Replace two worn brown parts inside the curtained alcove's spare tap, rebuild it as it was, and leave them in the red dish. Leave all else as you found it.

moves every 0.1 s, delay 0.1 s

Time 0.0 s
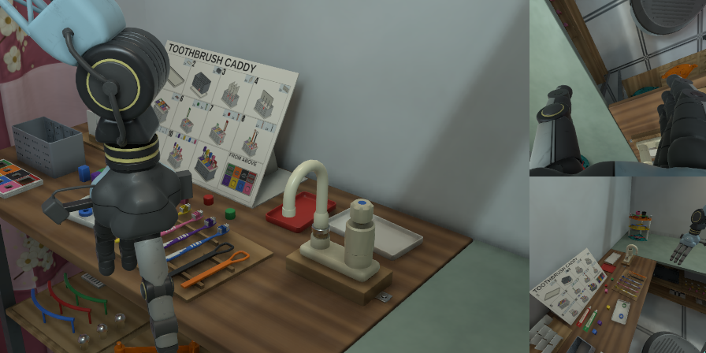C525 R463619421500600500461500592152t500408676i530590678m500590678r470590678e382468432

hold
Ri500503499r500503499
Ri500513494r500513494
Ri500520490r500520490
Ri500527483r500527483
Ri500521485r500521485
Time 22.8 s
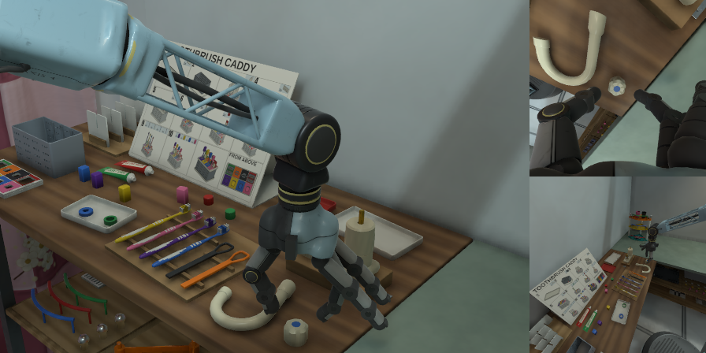C525 R513649460501600500595499467058t500458676i530624657m500539678r470624657e426523407

R508474511500535500500e500479521
R509476512500535500500e502483521
R509479513500534500500i500501500r500501500e502485521
R510480513500534500500e503486521
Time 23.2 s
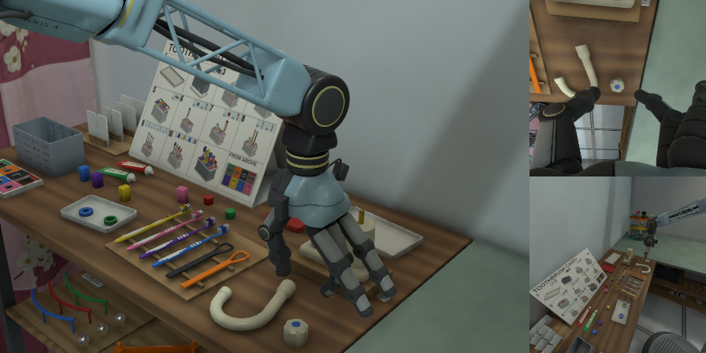C525 R516638465500600500567500426058t500458676i530624657m500540678r470624657e426515416

R509484513501534500500e503488522
R510484513500535500500
R510486514500534500500
R510485514500534500500
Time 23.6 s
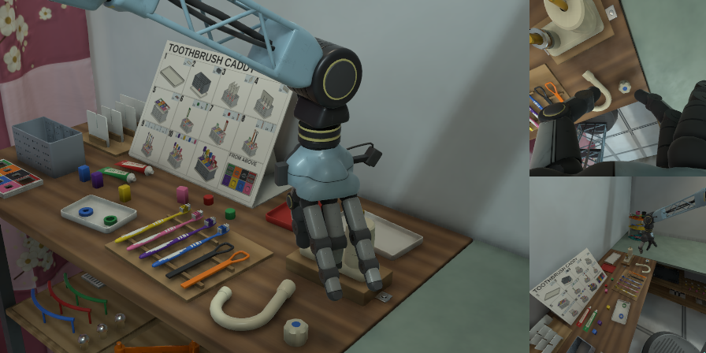C525 R520631470500600500523500403058t500458676i530624658m500540678r470624658e427510425

R509487513500534500500
R510487513500535500500
R511488515500535499500
R512489514500534499500
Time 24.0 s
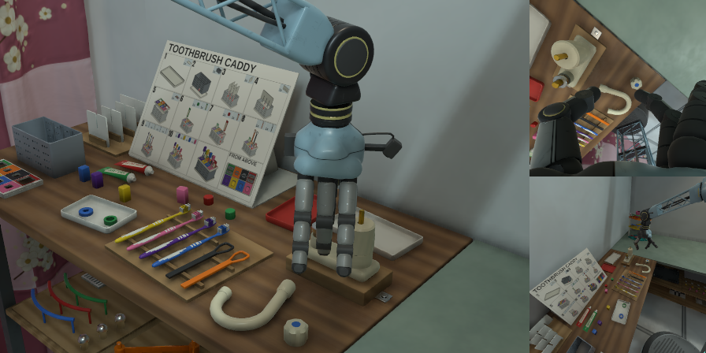C525 R525626476500600500474500404058t500458676i530624658m500540678r470624658e429508434

R511489516500534500500
R512489516500534500500
R513490517500534500500e506503516
R513490518500534500500e508506515
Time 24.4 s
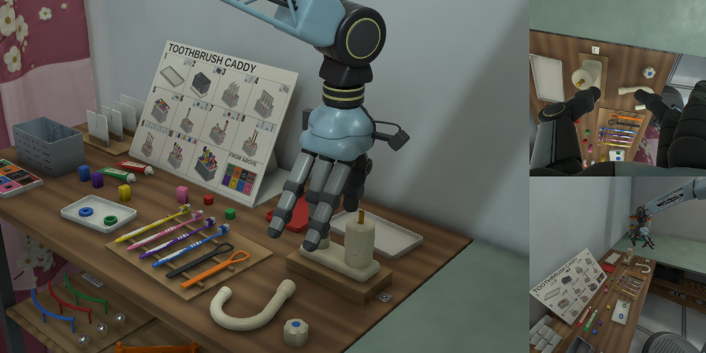C525 R530621482500600500431500427058t500458676i530624658m500540678r470624658e431507442

R515492520500535500500e510511513
R517493522500535499500e511512517
R517498524500534499500e513516517
R516503522500532500500e514518516
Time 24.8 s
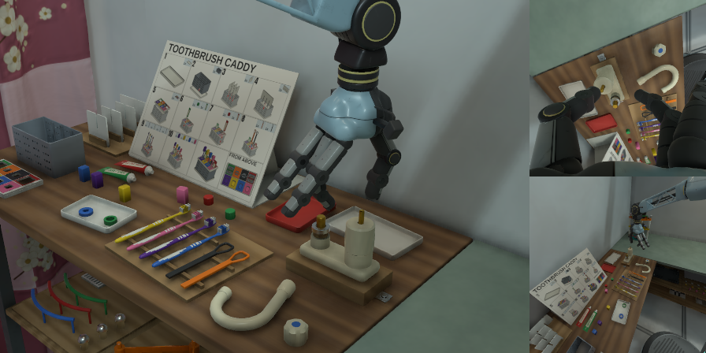C525 R536618490500600500405500470058t500458676i530624658m500540678r470624658e436512448

R512510516500526500500e511516513
R507512509500518499500
R502508503500509499500
hold
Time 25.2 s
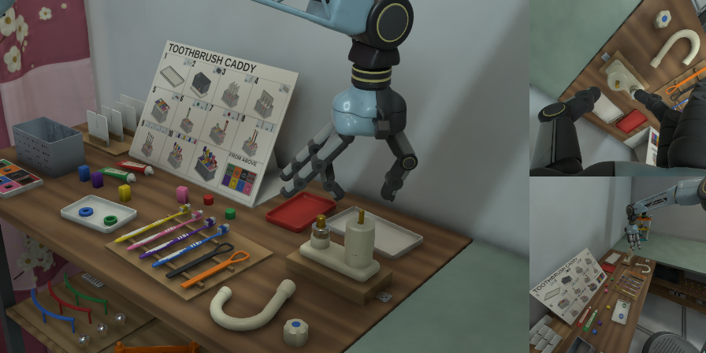C525 R541622496500600500400500503058t500458676i530624658m500540678r470624658e439517453

hold
R500500500500500500500
hold
R500501500
R499509500
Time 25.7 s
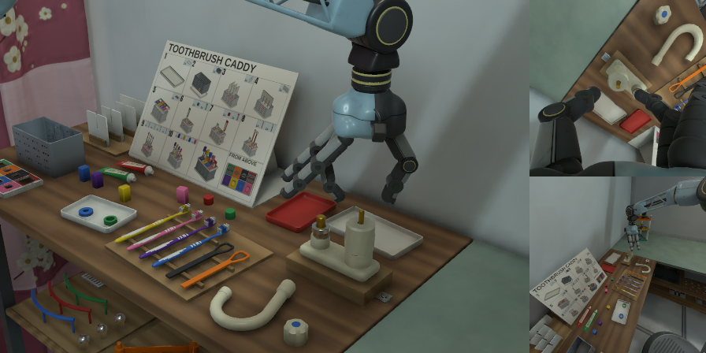C525 R541622496500600500400500504058t500458676i530624658m500540678r470624658e439517453

R498518500
R499527500
R500529500
R499525500
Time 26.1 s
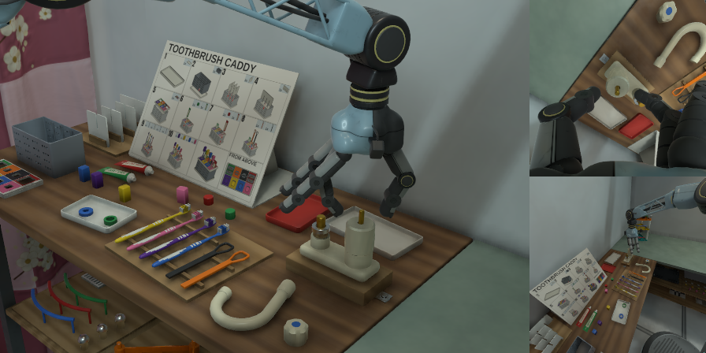C525 R540632496500600500400500504058t500458676i530624658m500540678r470624658e441521452

R499519500
R500510500
hold
hold
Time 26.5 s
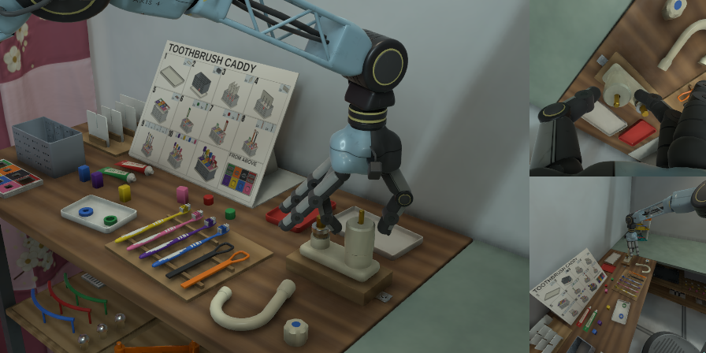C525 R540637496500600500400500504058t500458676i530624658m500540678r470624658e442524452

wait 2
Rt500502500m500499500
Rt500505500m500495500
Rt500505500
Rt500505500m500495500
Rt500506500m500495500
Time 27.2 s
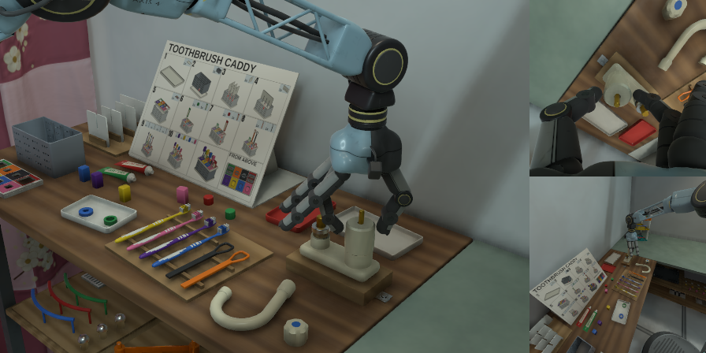C525 R540637496500600500400500504050t500462676i530624658m500536678r470624658e442524452

Rt500506499m500496500
Rt500500499m500500501
Rt500512496i500499501m500482495r500499501
Rt500525492i500496504m500464486r500496504
Rt500534487i500492507m500452477r500492507
Ri500491507r500491507
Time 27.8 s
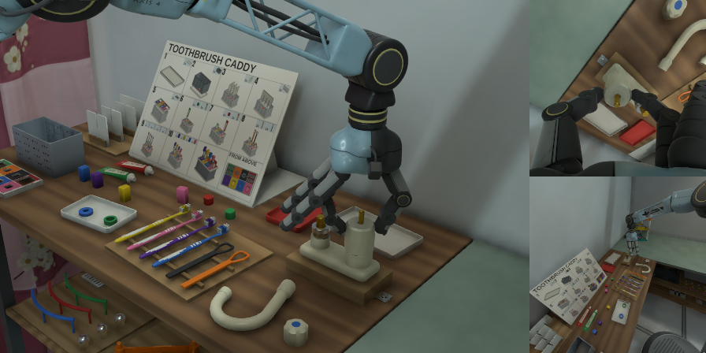C525 R540637496500600500400500504042t500466675i530621660m500531677r470621660e442524452

Rt500534487i500492506m500453477r500492506
Ri500492506r500492506
Ri500492505r500492505
hold
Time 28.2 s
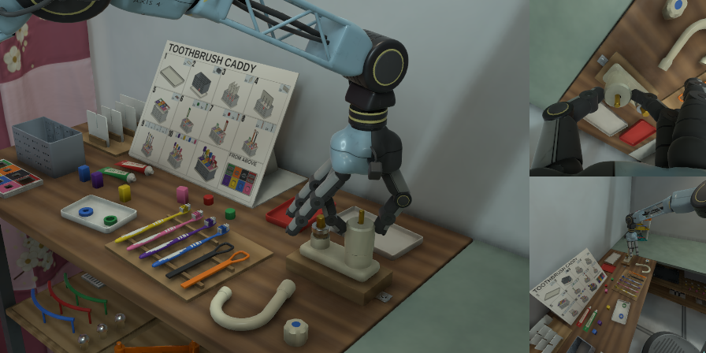C525 R540637496500600500400500504041t500466675i530611668m500531677r470611668e442524452

R499499500500497500500
R499499500500487500500i500495503r500495503
R499499500500474500500i500493504r500493504
R499499500500462500500
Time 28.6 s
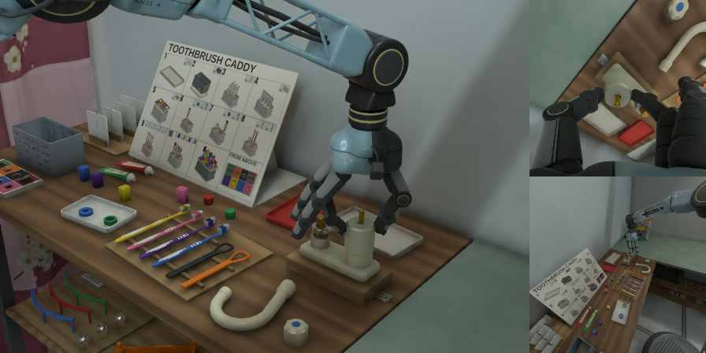C525 R540637496500600500400500493041t500466675i530604672m500531677r470604672e443525451

R499499500500456500500
R500499500500454500500
R500499500500453500500
R500499500500454500500e502507491
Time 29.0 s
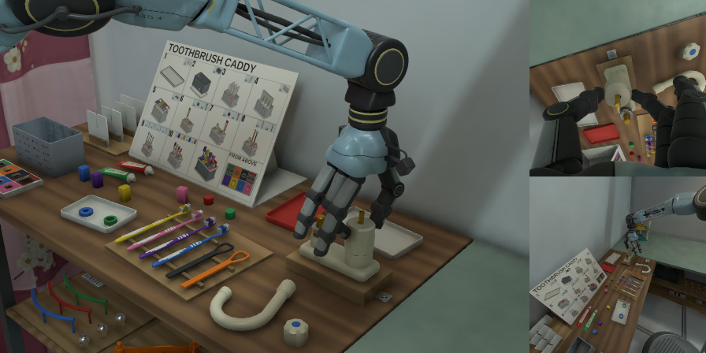C525 R540637496500600500423500437041t500467675i530599675m500531677r470599675e443529446

R500499500500454500500
R500499500500454500500
R500499500500454500500
R500499500500454500500e502513487
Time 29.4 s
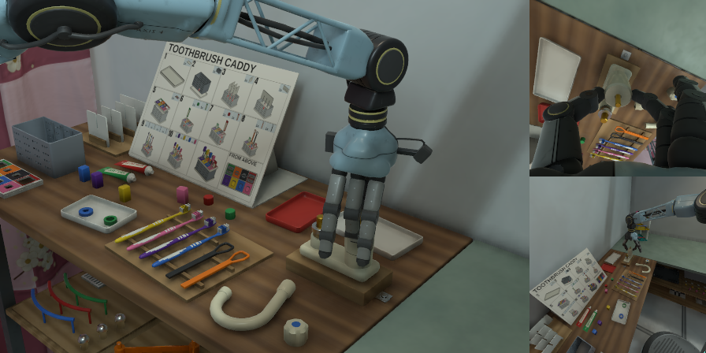C525 R540637496500600500478500402041t500467675i530599675m500531677r470599675e444532442

R500499500500455500500
R500499500500456500500
R500499500500456500500
R500499500500456500500
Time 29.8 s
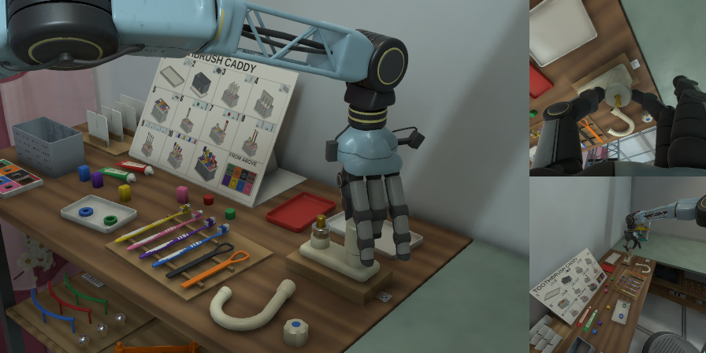C525 R540637496500600500541500409041t500467675i530599675m500532677r470599675e445537437

R500500501500456500500e503519488
R500500501500456500500e504533481
R500500501500456500500e505545478
R500500501500457500500e504544482
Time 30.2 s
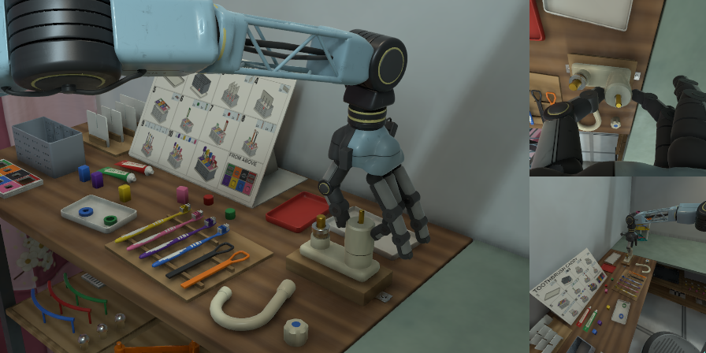C525 R540637496500600500587500451041t500467675i530599675m500531677r470599675e446549430

R500499501500460500500
R500499501500466500500
R500500501500479500500
R500499501500491500500
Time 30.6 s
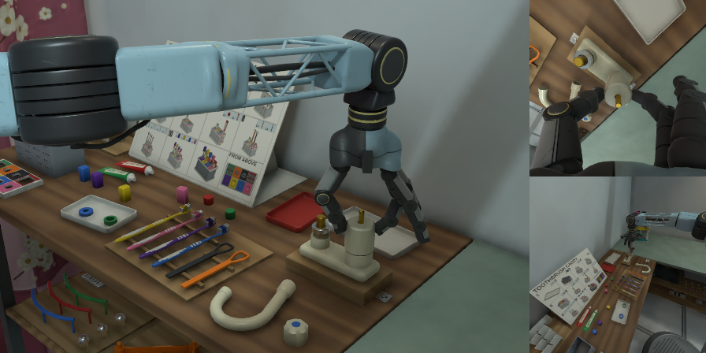C525 R540637496500600500600500502041t500467675i530599675m500531677r470599675e447556428

hold
hold
R500499501500501500500t500526491i500499500m500460483r500499500
R500500501500502500500t500510498m500484496
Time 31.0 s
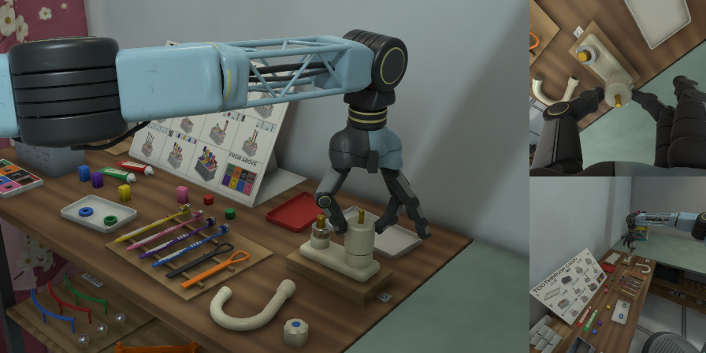C525 R540637496500600500600500505041t500467675i530599675m500531677r470599675e447556428

R500500501500503500500t500499500i500501500m500500501r500501500
R499500501500503500500i500501500m500501500r500501500
R499500501500503500500
R500500500500504500500t500500499m500500499
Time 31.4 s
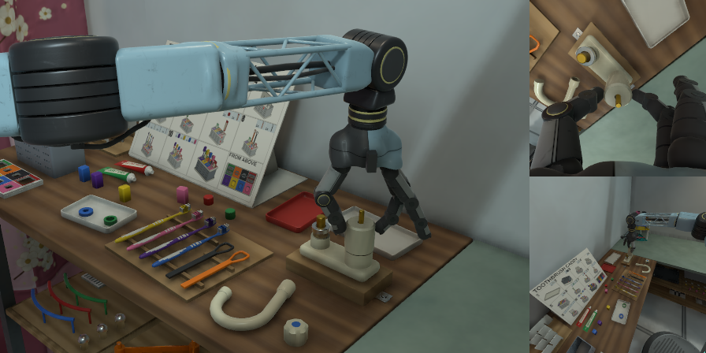C525 R540636496500600500600500501046t500465676i530600675m500534678r470599675e447556428

R500500500500514500500t500498500m500501500
R500500500500526500500t500494500i500507496m500505500r500507496
R500500500500537500500t500493500i500514491r500514491e500491504
R500500500500542500500t500496500i500515491r500515491
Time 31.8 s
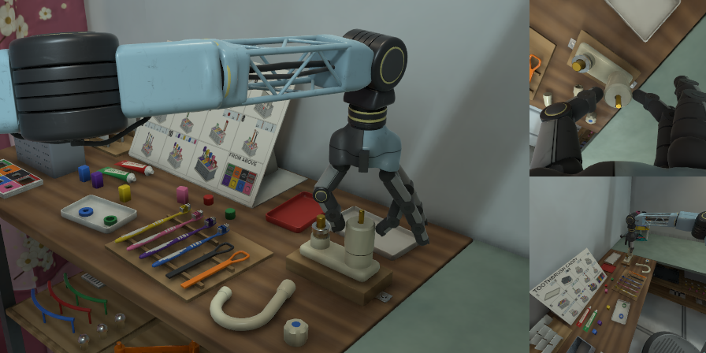C525 R540637496500600500595500469054t500460675i530606671m500538678r470606671e447554429

R500499500500543500500i500514490r500514490
R499500500500544500500i500512490r500512490
R500499500500544500500i500509492r500509492
R500499500500544500500i500506495r500506495
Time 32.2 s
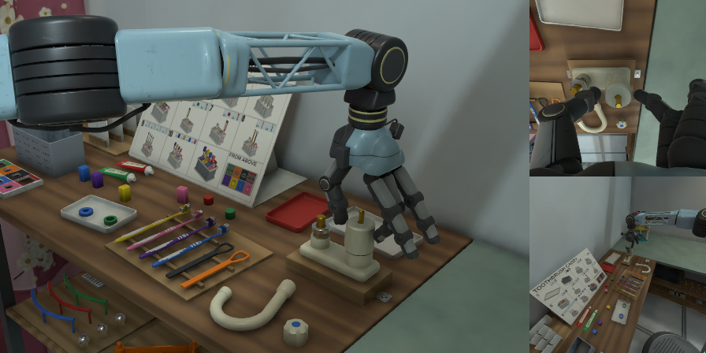C525 R540637496500600500558500419057t500459675i530621660m500539678r470621660e446551430

R500500500500544499500
R500500500500544499500
R500500500500543500500
R500499500500543500500
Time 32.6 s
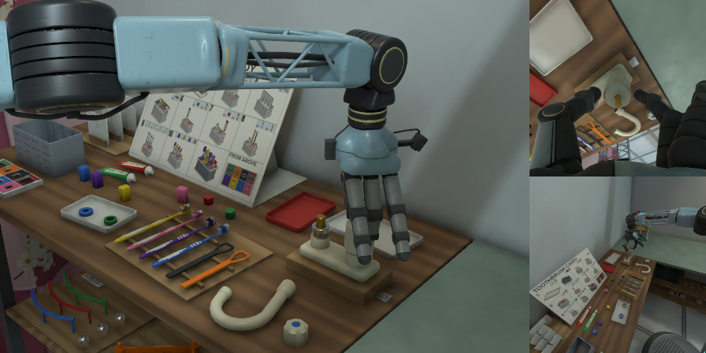C525 R540637496500600500499500400057t500459675i530625657m500539678r470624657e446547432

R499500500500544500500
R500499500500544499500
R500500500501544500500
R500500500501543500500
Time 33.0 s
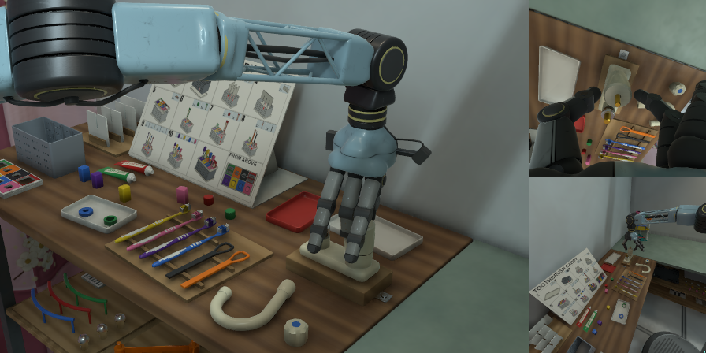C525 R540637496500600500440500420057t500459675i530624657m500539678r470624657e446544433

R500500500500543500500
R500499500500544500500
R500499500500544500500
R500499500500544500500
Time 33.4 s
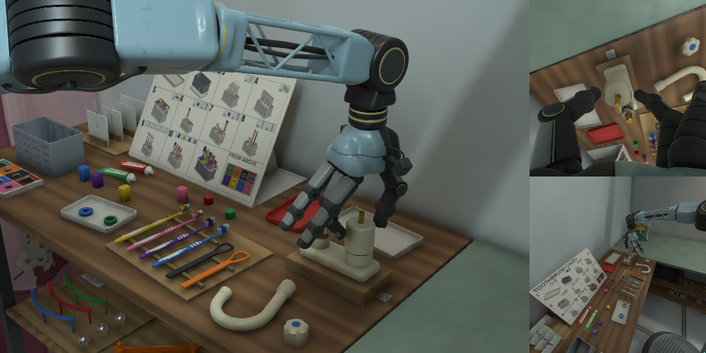C525 R540637496500600500405500470057t500459675i530624657m500539678r470624657e445540435

R500500501500543500500
R500500500500543500500
R500500499500544500500
R499499499500544500500
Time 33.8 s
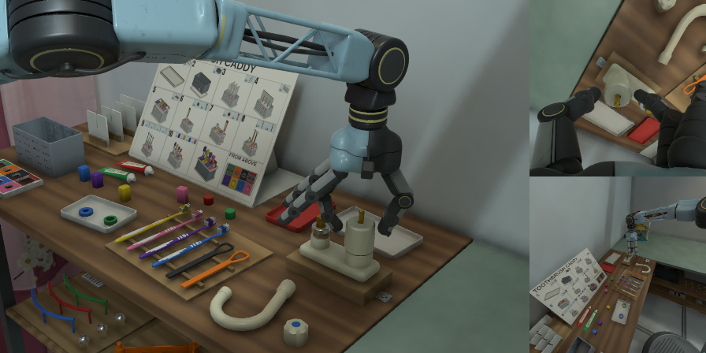C525 R540637496500600500405500532057t500459675i530624657m500539678r470624657e445537438

R499500501500544500500
R500499500500544500500
R500499500500545500500
R500500500500546500500
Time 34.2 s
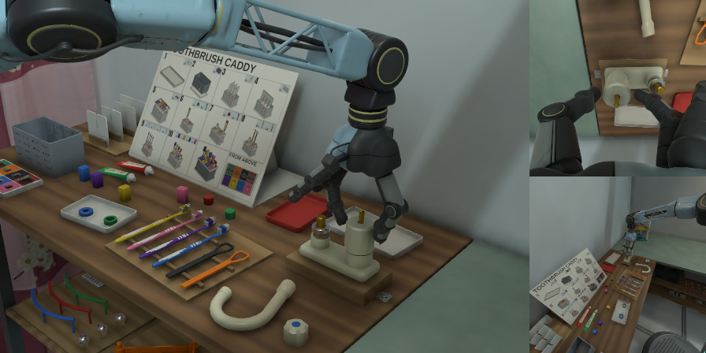C525 R540636496500600500443500582057t500459675i530624657m500539678r470624657e444532441

R500500500500546500500
R500499500500545500500
R499500500500545500500
R499500500500545500500
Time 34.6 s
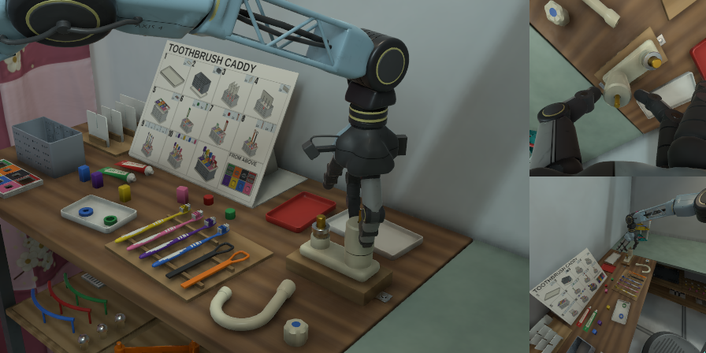C525 R540637496500600500506500600057t500459675i530624657m500539678r470624657e443529446

R500499500500545499500
R500499500500545500500
R500500500500541500500
R500500501500535500500
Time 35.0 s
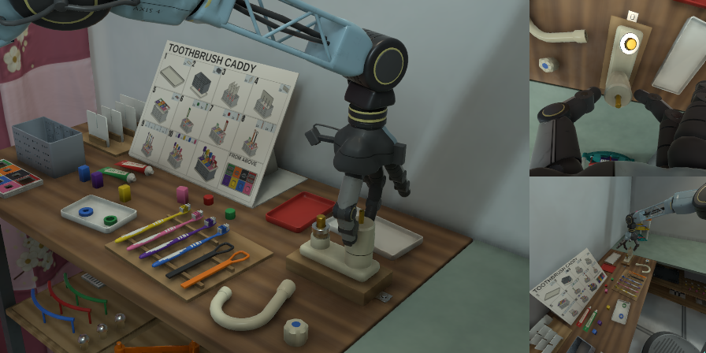C525 R540637496500600500563500577057t500459675i530624657m500539678r470624657e443525450

R500500500500522500500
hold
hold
hold
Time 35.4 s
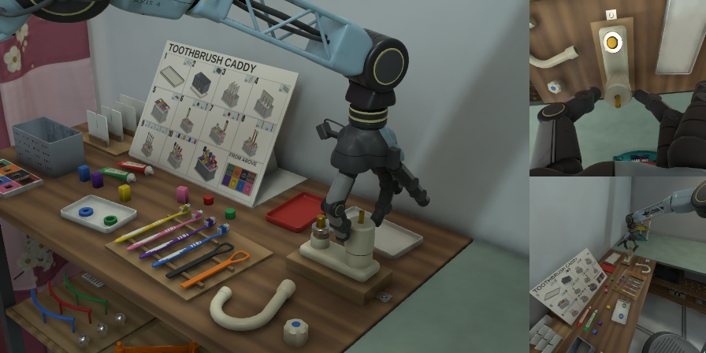C525 R540637496500600500577500563057t500459675i530624657m500539678r470624657e442524452

R499499500500499500500t500502500m500497500
R499500500500498500500t500504500m500495500
R500500500500497500500
Rt500504500m500495500
R500500500500498500500t500504500m500495500
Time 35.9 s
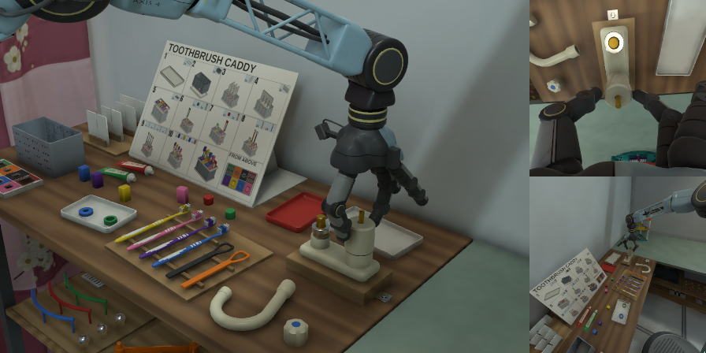C525 R540637496500600500575500566049t500462675i530624657m500535678r470624657e442524452

R499500500500496500500t500504500m500495500
R499500500500485500500t500504501m500501500
R500500500500473500500t500505499i500499501m500490497r500499501
R500500500500463500500t500517495i500496504m500471490r500495504
